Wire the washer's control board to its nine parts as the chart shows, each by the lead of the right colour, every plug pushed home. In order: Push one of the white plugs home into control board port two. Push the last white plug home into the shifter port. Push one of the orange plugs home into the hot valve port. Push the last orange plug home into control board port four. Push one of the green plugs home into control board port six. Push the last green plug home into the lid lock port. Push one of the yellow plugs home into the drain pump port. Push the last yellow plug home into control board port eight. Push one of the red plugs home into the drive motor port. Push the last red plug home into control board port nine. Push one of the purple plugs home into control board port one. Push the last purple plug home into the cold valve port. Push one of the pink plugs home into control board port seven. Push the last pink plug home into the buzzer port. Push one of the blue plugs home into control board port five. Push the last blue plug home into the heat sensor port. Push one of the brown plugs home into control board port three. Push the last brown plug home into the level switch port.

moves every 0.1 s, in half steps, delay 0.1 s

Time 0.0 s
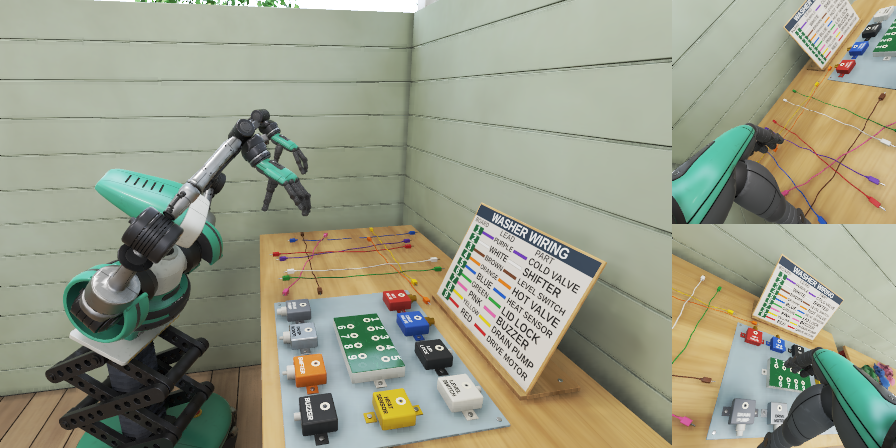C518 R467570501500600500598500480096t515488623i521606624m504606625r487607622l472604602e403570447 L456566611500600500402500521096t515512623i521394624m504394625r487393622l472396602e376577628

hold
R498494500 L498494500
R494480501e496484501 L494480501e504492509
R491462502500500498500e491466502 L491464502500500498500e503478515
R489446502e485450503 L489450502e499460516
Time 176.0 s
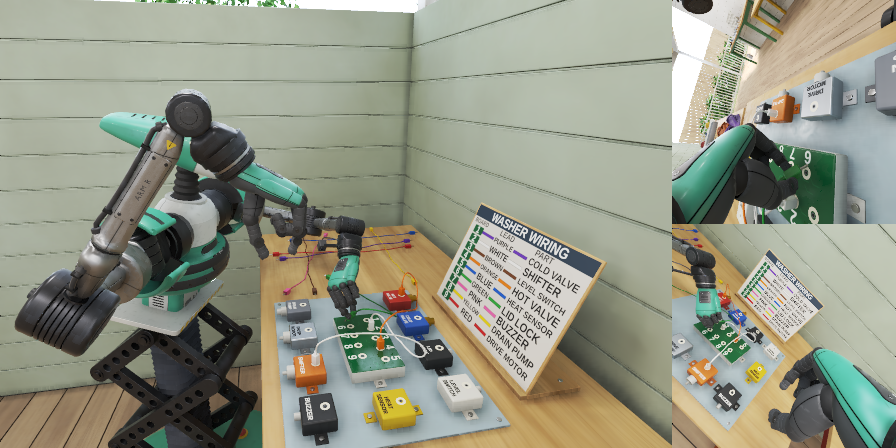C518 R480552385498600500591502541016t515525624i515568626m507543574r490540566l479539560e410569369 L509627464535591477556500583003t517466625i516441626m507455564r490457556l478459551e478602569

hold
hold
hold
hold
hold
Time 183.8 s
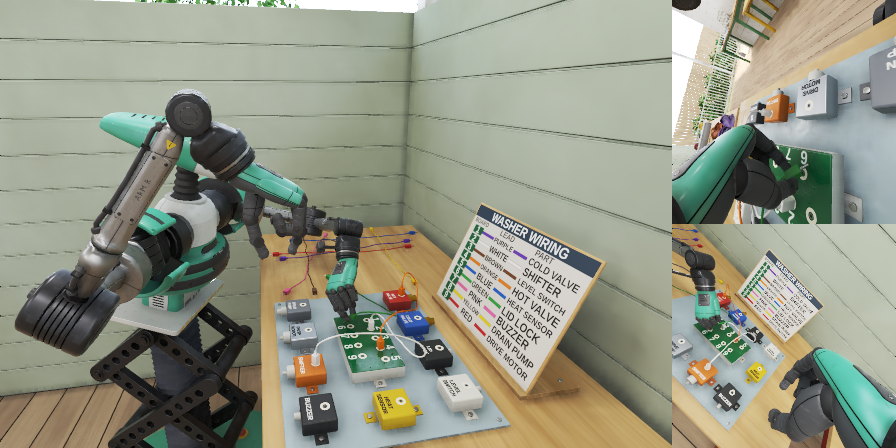C518 R480552385498600500591502541016t515525624i515568626m507543574r490540566l479539560e410569369 L508629464537591480557495582003t516466625i516442626m507455564r490457556l478459551e479601568

hold
hold
L500496500
L500492500
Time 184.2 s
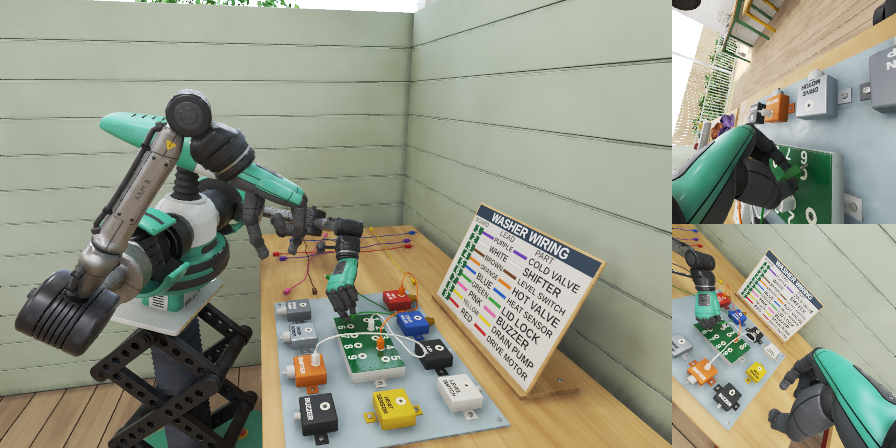C518 R480552385498600500591502541016t515525624i515568626m507543574r490540566l479539560e410569369 L509628463537591480557495582003t516466625i516441626m507455564r490457556l478459551e479601567

L500486502
L502482502
L504482503
L504486501
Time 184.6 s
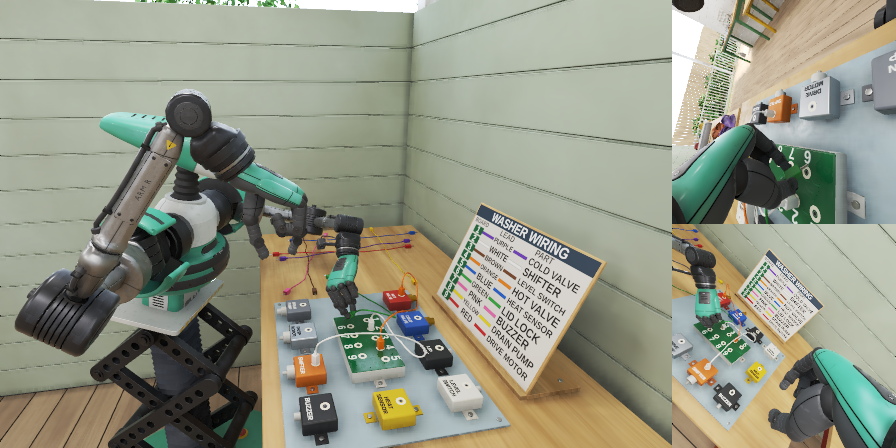C518 R480552385498600500591502541016t515525624i515568626m507543574r490540566l479539560e410569369 L509625464537591480557495582003t516466625i516442626m507455564r490457556l478459551e479600567

hold
L500496500
hold
hold
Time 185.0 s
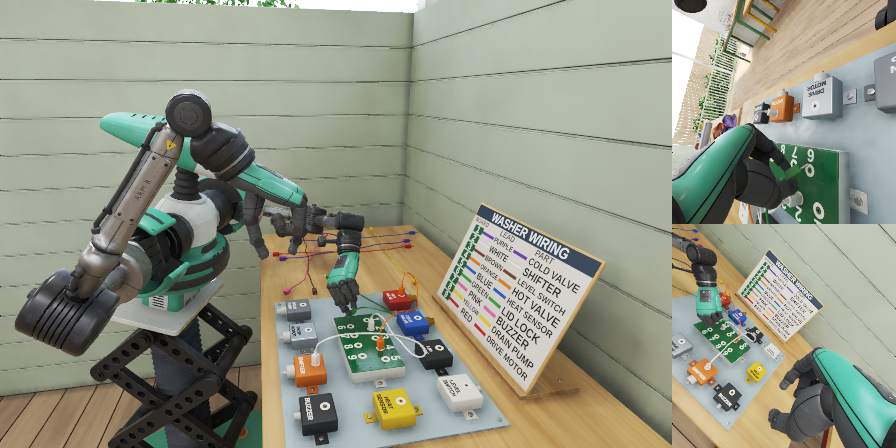C518 R480552385498600500591502541016t515525624i515568626m507543574r490540566l479539560e410569369 L509624464537591480557495582003t516466625i516442626m507455564r490457556l478459551e479600567

hold
hold
hold
hold
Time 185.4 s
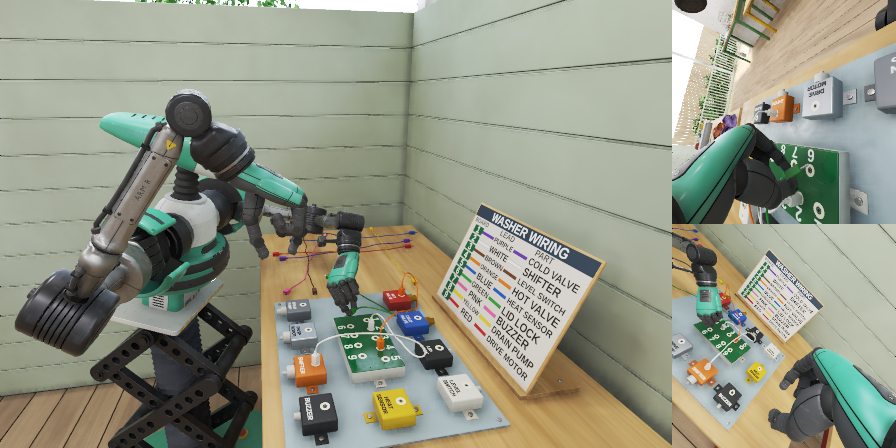C518 R480552385498600500591502541016t515525624i515568626m507543574r490540566l479539560e410569369 L509624464537591480557495582003t516466625i516442626m507455564r490457556l478459551e479600567

hold
hold
hold
hold
